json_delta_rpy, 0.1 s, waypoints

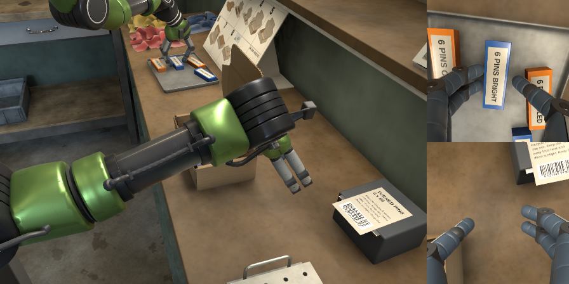R 524 -97 123, 50 6 -86, 0 -100 -7, 60, tips 0 -39 145, 12 37 146, -12 38 146. L 470 661 26, -5 13 -99, 99 10 -4, 36, tips 0 27 145, 12 -26 147, -12 -26 147. Base. Camera 247 -534 554, 23 77 -60, 96 -29 0

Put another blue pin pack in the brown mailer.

{"right": {"position": {"x": 0.4, "y": -0.6, "z": -0.3}, "rotation": {"roll": -0.1, "pitch": 0.0, "yaw": -0.2}, "grip": 0.48, "thumb": {"thumb_x": 0.0, "thumb_y": -0.3, "thumb_z": 0.0}, "index": {"index_x": 0.0, "index_y": 0.4, "index_z": 0.0}, "middle": {"middle_x": 0.0, "middle_y": 0.8, "middle_z": 0.0}}, "left": {"position": {"x": -0.4, "y": -0.4, "z": -2.4}, "rotation": {"roll": 0.1, "pitch": -0.1, "yaw": 0.3}, "thumb": {"thumb_x": 0.0, "thumb_y": 0.4, "thumb_z": 0.1}, "index": {"index_x": 0.0, "index_y": 0.7, "index_z": -0.1}, "middle": {"middle_x": 0.0, "middle_y": -0.1, "middle_z": -0.1}}, "base": {"forward": 0.2, "left": -0.3, "turn_left": 0.0}}
